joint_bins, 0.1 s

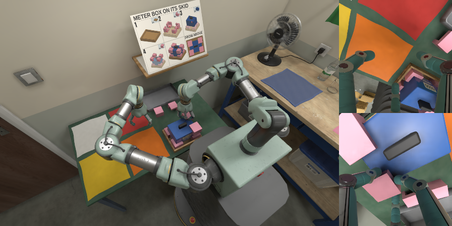R joints 105 11 -104 105 129 -90 87, 426 11 138, -1 0 -100, 87 49 -1, 40, tips 0 -39 146, 4 3 146, -34 20 146. L joints 97 47 -88 98 -124 118 -19, 508 265 179, 0 0 -100, 86 -51 0, 89, tips 0 53 146, 46 -26 147, -45 -26 147. Torso joints 326. Base. Camera -45 387 993, 51 -29 -81, -50 -87 0

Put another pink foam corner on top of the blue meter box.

128 128 129 128 129 126 129 44 128 128 128 128 128 128 128 128 128 129 128 128 128 128 129 127 161 128 128 128 128 128 128 128 128 128 126 128 128 128
